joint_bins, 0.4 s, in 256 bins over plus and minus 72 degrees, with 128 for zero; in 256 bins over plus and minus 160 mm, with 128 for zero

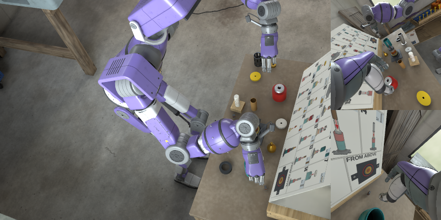R joints 51 18 -18 103 -15 -114 72, 519 -283 131, 2 -2 -100, 38 -93 3, 24, tips 15 20 124, 15 74 125, 6 43 75, -10 40 66. L joints 92 68 -77 114 101 -54 -38, 433 184 183, 0 0 -100, -26 97 0, 55, tips 15 -11 124, 24 -81 125, 6 -82 125, -10 -40 66. Torso joints 432. Base. Camera 709 -817 1527, -38 42 -82, 91 35 -23

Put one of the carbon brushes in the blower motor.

127 123 127 110 124 142 136 65 128 128 128 128 128 128 128 128 128 128 128 128 128 129 128 128 129 128 127 146 128 128 128 128 128 128 128 128 128 128 128 128 128 128 128 128
